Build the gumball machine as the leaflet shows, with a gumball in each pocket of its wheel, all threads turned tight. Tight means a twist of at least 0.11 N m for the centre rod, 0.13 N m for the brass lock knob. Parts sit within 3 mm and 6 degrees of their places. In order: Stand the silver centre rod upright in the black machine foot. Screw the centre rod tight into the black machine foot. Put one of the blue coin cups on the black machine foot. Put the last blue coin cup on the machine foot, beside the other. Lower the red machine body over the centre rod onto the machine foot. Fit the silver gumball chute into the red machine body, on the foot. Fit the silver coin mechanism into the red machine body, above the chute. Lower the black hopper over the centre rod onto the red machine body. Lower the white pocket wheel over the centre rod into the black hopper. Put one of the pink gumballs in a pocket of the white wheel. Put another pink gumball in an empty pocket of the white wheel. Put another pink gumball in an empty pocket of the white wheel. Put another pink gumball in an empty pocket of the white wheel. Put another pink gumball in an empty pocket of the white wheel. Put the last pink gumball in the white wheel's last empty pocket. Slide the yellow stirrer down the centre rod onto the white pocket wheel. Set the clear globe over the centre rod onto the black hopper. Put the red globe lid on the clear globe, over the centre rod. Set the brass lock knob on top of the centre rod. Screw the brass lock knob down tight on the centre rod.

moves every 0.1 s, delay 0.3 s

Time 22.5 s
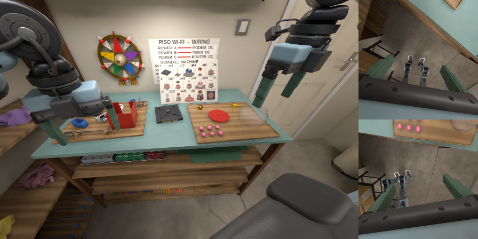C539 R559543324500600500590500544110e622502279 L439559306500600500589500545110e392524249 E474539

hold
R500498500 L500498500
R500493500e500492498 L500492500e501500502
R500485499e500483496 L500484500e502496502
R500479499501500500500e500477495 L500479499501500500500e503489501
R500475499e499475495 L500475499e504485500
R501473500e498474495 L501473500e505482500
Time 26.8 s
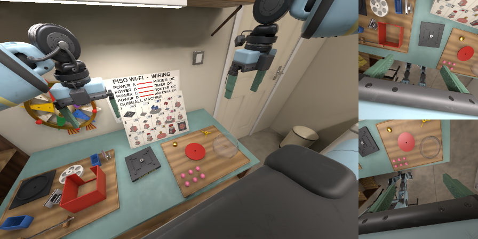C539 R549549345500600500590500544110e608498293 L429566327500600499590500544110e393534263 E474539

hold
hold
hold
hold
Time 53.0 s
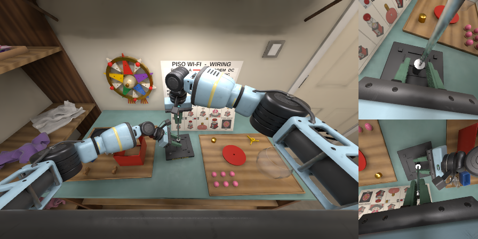C544 R496606353500600500400500505007e560553310 L497646353576564511514500401038e405588293 E500544

R499500500500552501500
R500500500500552501500e501501500
R500499500500552501500
R500499500500552501500
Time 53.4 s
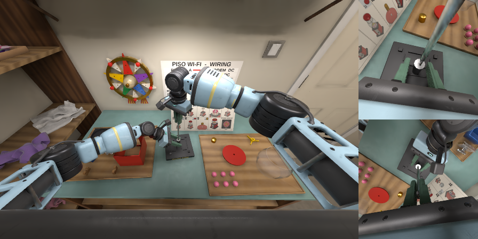C544 R496606353501600500441500581007e559554310 L497646353576564511514500401038e405588293 E500544

R500499500500552501500
R500499500500552501500
R499499500501552501500e502501500
R500499500501552501500
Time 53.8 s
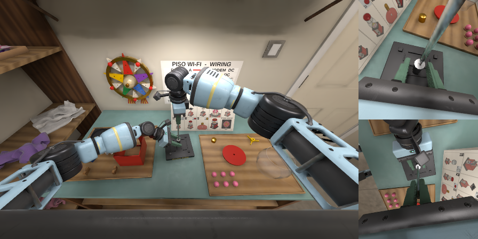C544 R496606353501600500505500600007e559556309 L497646353576564511514500401038e405588293 E500544

R500499500501552501500
R500499499500552501500
R500499499500552501500e500502499
R499499499500552501500
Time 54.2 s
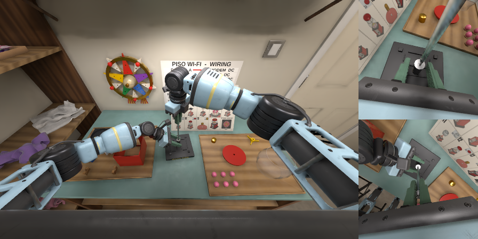C544 R496606352500600500575500567007e559557309 L497646353576564511514500401038e405588293 E500544

R499499499500553501500
R499499499500553501500
R499499499500552501500e500502500
R499499499500552501500
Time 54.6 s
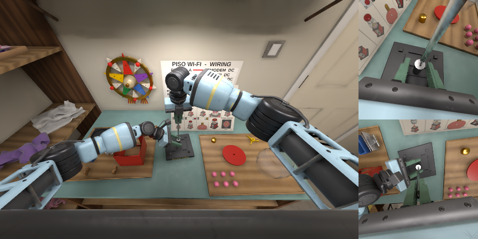C544 R496607353500600500600500494007e558559309 L497646353576564511514500401038e405588293 E500544

R499499499500552501500
R499499500500552501500
R499499500500552501500
R499498500501552501500e500504500
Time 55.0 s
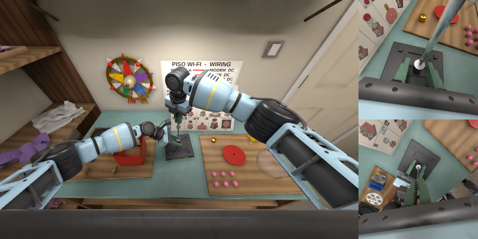C544 R496607353500600500558500418007e558560309 L497647353576564511514500401038e405588293 E500544

R498498500501548501500
R498498500501530501500
hold
hold
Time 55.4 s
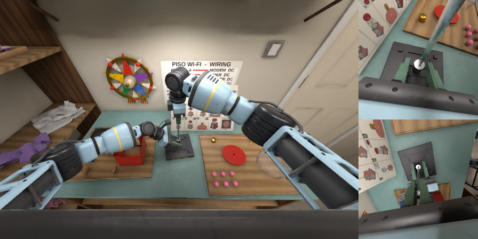C544 R496607353501600499485499401007e557563308 L497646353576564511514500401038e405588293 E500544

hold
R499498500501500501512
hold
hold
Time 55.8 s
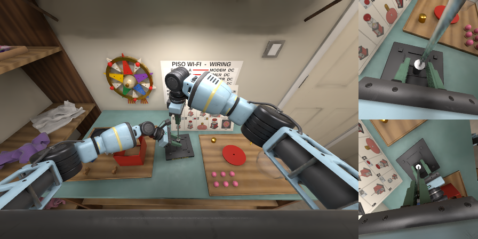C544 R496607352500600499476500403007e557563308 L496646353576564511514500401038e405588293 E500544

hold
R501501500500488500500
R500501500500467500500
R500500500500453499500e501492501
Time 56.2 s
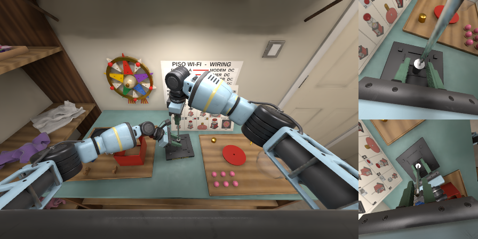C544 R496606353500600500478500403019e557563309 L497647353576564511514500401038e405588293 E500544

R500500500500449499500
R500499500500448500500
R500500500500448500500
R500500500500448500500e502493501
